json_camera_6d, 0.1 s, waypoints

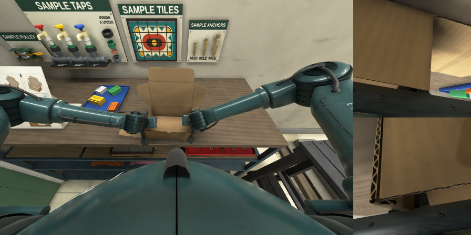R 83 20 623, 3 5 100, -100 -3 3, 10. L -143 22 617, 3 1 100, -100 -2 3, 3. Base. Head 0 50. Camera 1314, 0 -65 -76
{"right": {"position": [0.083, 0.020, 0.623], "rotation": [-0.036, 0.998, -0.053, -0.999, -0.035, 0.028], "gripper": 0.010}, "left": {"position": [-0.143, 0.022, 0.617], "rotation": [-0.024, 1.000, -0.008, -0.999, -0.024, 0.032], "gripper": 0.003}, "base": [0.000, 0.000, 0.000], "head": [0.000, 0.871]}

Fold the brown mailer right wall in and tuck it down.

{"right": {"position": [0.082, 0.024, 0.627], "rotation": [-0.023, 0.999, -0.043, -1.000, -0.023, 0.014], "gripper": 0.000}, "left": {"position": [-0.143, 0.021, 0.616], "rotation": [-0.016, 1.000, 0.001, -1.000, -0.016, 0.024], "gripper": 0.018}, "base": [-0.001, 0.000, 0.000], "head": [0.004, 0.869]}
